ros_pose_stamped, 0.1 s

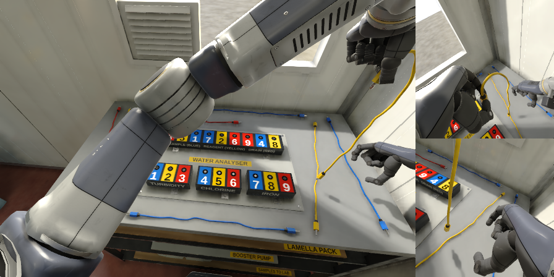R 462 -419 917, -3 34 -94, 100 10 0, 38, tips 15 10 115, 15 83 116, 6 43 74, -10 40 66, -21 39 59. L 449 -279 1211, -10 -32 -94, -95 31 0, 2, tips 18 -34 107, 18 -57 109, 6 -45 63, -10 -43 56, -22 -42 51. Base. Camera 113 4 1387, 68 6 -73, 9 -100 0
right_pose: {position: {x: 0.4623, y: -0.4192, z: 0.9172}, orientation: {x: -0.660, y: -0.730, z: -0.119, w: 0.129}}
right_gripper: {position: 0.0380}
right_thumb: {thumb_x: 0.0148, thumb_y: 0.0103, thumb_z: 0.1147}
right_index: {index_x: 0.0153, index_y: 0.0835, index_z: 0.1160}
right_middle: {middle_x: 0.0064, middle_y: 0.0432, middle_z: 0.0745}
right_ring: {ring_x: -0.0097, ring_y: 0.0400, ring_z: 0.0662}
right_little: {little_x: -0.0211, little_y: 0.0393, little_z: 0.0594}
left_pose: {position: {x: 0.4489, y: -0.2787, z: 1.2112}, orientation: {x: 0.579, y: -0.797, z: 0.101, w: 0.139}}
left_gripper: {position: 0.0021}
left_thumb: {thumb_x: 0.0182, thumb_y: -0.0341, thumb_z: 0.1070}
left_index: {index_x: 0.0183, index_y: -0.0572, index_z: 0.1089}
left_middle: {middle_x: 0.0062, middle_y: -0.0452, middle_z: 0.0627}
left_ring: {ring_x: -0.0100, ring_y: -0.0431, ring_z: 0.0556}
left_little: {little_x: -0.0220, little_y: -0.0419, little_z: 0.0506}
base: {forward: 0.0000, left: 0.0000, turn_left: 0.000}

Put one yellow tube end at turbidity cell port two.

right_pose: {position: {x: 0.4617, y: -0.4129, z: 0.8865}, orientation: {x: -0.661, y: -0.730, z: -0.119, w: 0.128}}
right_gripper: {position: 0.0387}
right_thumb: {thumb_x: 0.0147, thumb_y: 0.0102, thumb_z: 0.1147}
right_index: {index_x: 0.0153, index_y: 0.0837, index_z: 0.1160}
right_middle: {middle_x: 0.0064, middle_y: 0.0432, middle_z: 0.0746}
right_ring: {ring_x: -0.0098, ring_y: 0.0403, ring_z: 0.0657}
right_little: {little_x: -0.0209, little_y: 0.0393, little_z: 0.0594}
left_pose: {position: {x: 0.4487, y: -0.2788, z: 1.2115}, orientation: {x: 0.578, y: -0.797, z: 0.101, w: 0.139}}
left_gripper: {position: 0.0000}
left_thumb: {thumb_x: 0.0211, thumb_y: -0.0592, thumb_z: 0.0883}
left_index: {index_x: 0.0250, index_y: -0.0317, index_z: 0.0882}
left_middle: {middle_x: 0.0063, middle_y: -0.0452, middle_z: 0.0627}
left_ring: {ring_x: -0.0103, ring_y: -0.0425, ring_z: 0.0557}
left_little: {little_x: -0.0216, little_y: -0.0419, little_z: 0.0505}
